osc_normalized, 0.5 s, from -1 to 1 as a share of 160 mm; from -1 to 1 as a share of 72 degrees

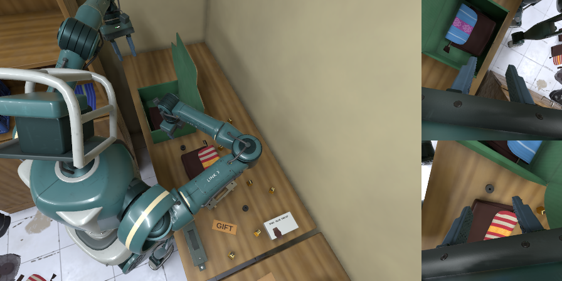R 388 -1 177, 18 6 -98, 98 11 19, 62. L 455 299 355, -13 -41 -90, -95 30 0, 46. Base. Camera -8 -375 965, 47 25 -85, 57 -81 8

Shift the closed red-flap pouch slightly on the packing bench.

[-0.106, -0.561, -0.251, -0.073, 0.065, 0.395, -0.45, 0.000, 0.000, 0.000, 0.000, 0.000, 0.000, 0.16, 0.000, 0.000, 0.000]
